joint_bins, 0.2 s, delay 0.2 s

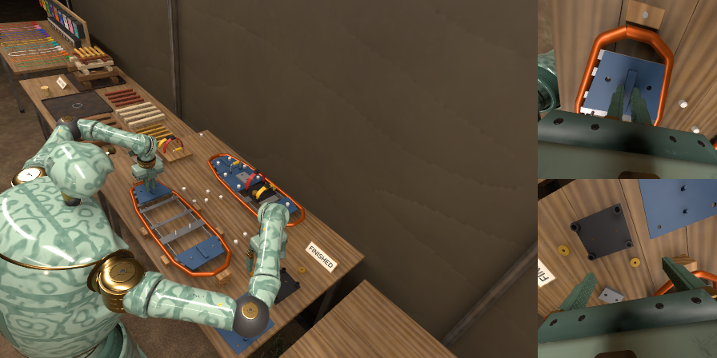R joints 102 65 -75 102 -134 128 96, 511 -372 934, 0 0 -100, -96 27 0, 110. L joints 111 52 -96 116 127 -106 0, 477 224 883, 0 0 -100, 99 -13 0, 13. Torso joints 204. Base. Camera -77 -744 1829, 64 45 -62, 65 -75 12

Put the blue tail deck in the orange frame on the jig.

128 128 128 128 128 128 128 255 125 128 128 128 124 130 127 0 128 128 128 128
